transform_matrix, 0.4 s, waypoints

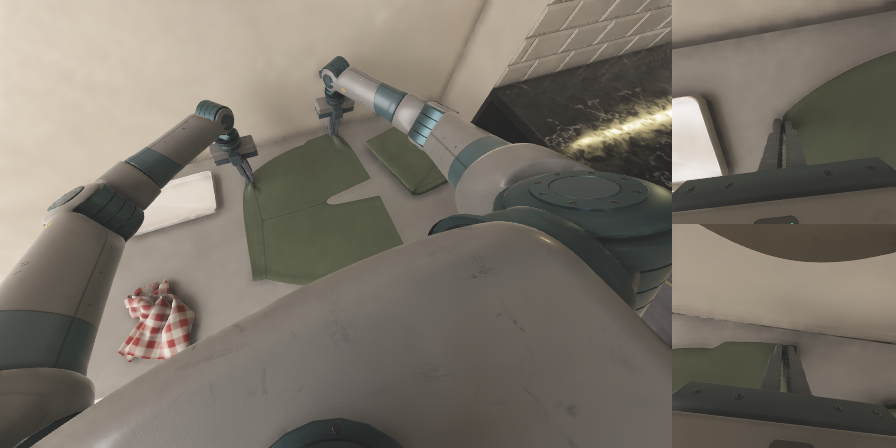R 757 -353 18, 18 -3 -98, -14 -99 0, 9. L 693 19 16, 0 0 -100, -14 -99 0, 6. Base. Head -28 65. Camera 110 -29 685, 37 -20 -91, -46 -89 0
right matrix: 0.974 -0.144 0.176 0.757 -0.140 -0.990 -0.030 -0.353 0.179 0.005 -0.984 0.018; gripper: 0.009
left matrix: 0.990 -0.142 0.003 0.693 -0.142 -0.990 0.002 0.019 0.002 -0.003 -1.000 0.016; gripper: 0.006
base: 0.000 0.000 0.000
head: -0.481 1.131

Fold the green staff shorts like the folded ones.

right matrix: 0.971 -0.144 0.193 0.732 -0.142 -0.990 -0.022 -0.348 0.194 -0.007 -0.981 0.074; gripper: 0.005
left matrix: 0.989 -0.141 0.050 0.677 -0.141 -0.990 -0.005 0.018 0.050 -0.002 -0.999 0.050; gripper: 0.007
base: 0.000 0.000 -0.001
